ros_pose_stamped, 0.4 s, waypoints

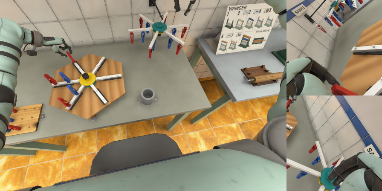R 581 -265 352, 0 0 -100, 82 57 0, 26, tips 13 20 105, 18 59 105, 3 59 105. L 656 280 154, 6 -12 -99, -53 84 -14, 8, tips 13 -25 104, 13 -55 105, 5 -36 58. Base. Camera 109 -14 587, 46 -11 -88, -19 -98 2
right_pose: {position: {x: 0.5808, y: -0.2655, z: 0.3518}, orientation: {x: 0.465, y: 0.885, z: 0.000, w: 0.001}}
right_gripper: {position: 0.0261}
right_thumb: {thumb_x: 0.0127, thumb_y: 0.0200, thumb_z: 0.1047}
right_index: {index_x: 0.0177, index_y: 0.0587, index_z: 0.1050}
right_middle: {middle_x: 0.0031, middle_y: 0.0587, middle_z: 0.1055}
left_pose: {position: {x: 0.6559, y: 0.2803, z: 0.1538}, orientation: {x: -0.278, y: 0.958, z: -0.067, w: 0.012}}
left_gripper: {position: 0.0080}
left_thumb: {thumb_x: 0.0130, thumb_y: -0.0252, thumb_z: 0.1041}
left_index: {index_x: 0.0134, index_y: -0.0552, index_z: 0.1052}
left_middle: {middle_x: 0.0054, middle_y: -0.0364, middle_z: 0.0576}
base: {forward: 0.0000, left: 0.0000, turn_left: 0.000}

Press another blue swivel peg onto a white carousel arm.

right_pose: {position: {x: 0.5804, y: -0.2656, z: 0.3519}, orientation: {x: 0.460, y: 0.888, z: 0.001, w: 0.000}}
right_gripper: {position: 0.0253}
right_thumb: {thumb_x: 0.0129, thumb_y: 0.0204, thumb_z: 0.1047}
right_index: {index_x: 0.0177, index_y: 0.0588, index_z: 0.1050}
right_middle: {middle_x: 0.0032, middle_y: 0.0588, middle_z: 0.1055}
left_pose: {position: {x: 0.6217, y: 0.3198, z: 0.1905}, orientation: {x: -0.349, y: 0.935, z: -0.056, w: 0.015}}
left_gripper: {position: 0.0126}
left_thumb: {thumb_x: 0.0130, thumb_y: -0.0217, thumb_z: 0.1041}
left_index: {index_x: 0.0131, index_y: -0.0565, index_z: 0.1049}
left_middle: {middle_x: 0.0054, middle_y: -0.0363, middle_z: 0.0608}
base: {forward: 0.0001, left: -0.0004, turn_left: 0.000}
